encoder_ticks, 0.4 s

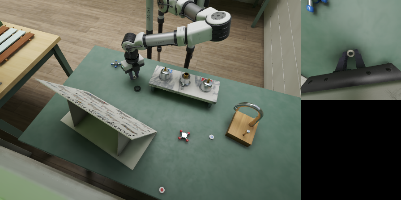R joints -53 100 101 133 90 75 47, 582 -75 14, 0 -1 -100, -80 60 -1, 23. Torso joints 590. Base. Camera 1125 220 719, -51 -19 -84, -34 94 0
1447,3187,3192,3563,3071,2902,2585,23,590,0,0,2048

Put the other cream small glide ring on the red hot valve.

1446,3192,3183,3565,3061,2905,2588,0,591,0,0,2048
